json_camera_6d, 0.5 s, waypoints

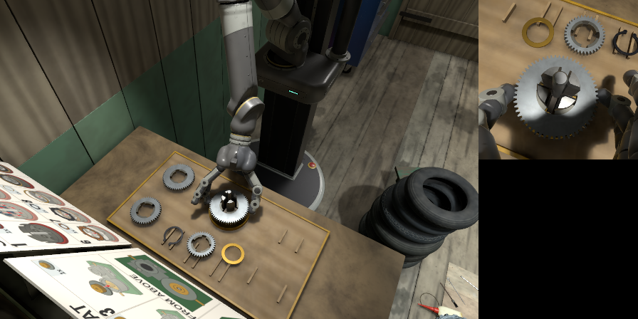R -29 126 933, -17 96 20, -97 -20 11, 112, tips 0 -71 176, 30 94 176, 0 64 179, -30 95 177. Camera 861, 2 -63 -77
{"arm": {"position": [-0.029, 0.126, 0.933], "rotation": [-0.145, 0.175, -0.974, -0.974, -0.196, 0.110], "gripper": 0.112, "thumb": [0.000, -0.071, 0.176], "index": [0.030, 0.094, 0.176], "middle": [0.000, 0.064, 0.179], "ring": [-0.030, 0.095, 0.177]}}

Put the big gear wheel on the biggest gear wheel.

{"arm": {"position": [-0.042, 0.074, 0.888], "rotation": [-0.201, 0.174, -0.964, -0.955, -0.255, 0.153], "gripper": 0.123, "thumb": [0.000, -0.074, 0.177], "index": [0.030, 0.110, 0.168], "middle": [0.000, 0.073, 0.178], "ring": [-0.030, 0.112, 0.167]}}
